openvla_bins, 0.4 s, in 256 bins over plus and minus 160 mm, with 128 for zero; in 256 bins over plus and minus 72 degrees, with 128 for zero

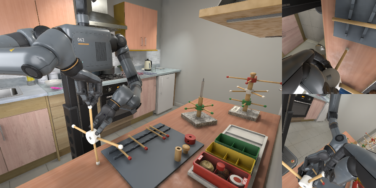R -191 29 531, 1 95 30, 52 -26 82, 0, tips 16 43 122, 24 53 125, 6 50 124, -13 40 63. L -191 170 587, -30 54 -79, 59 -54 -59, 45, tips 16 -13 124, 26 -75 125, 6 -75 125, -14 -43 56. Base. Camera 474, 0 -95 -30

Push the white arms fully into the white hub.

130 114 123 127 128 127 0 128 128 128 128 128 128 128 128 128 128 128 128 129 129 129 128 128 128 81 128 128 128 128 128 128 128 128 128 128 128 128 128 128 128
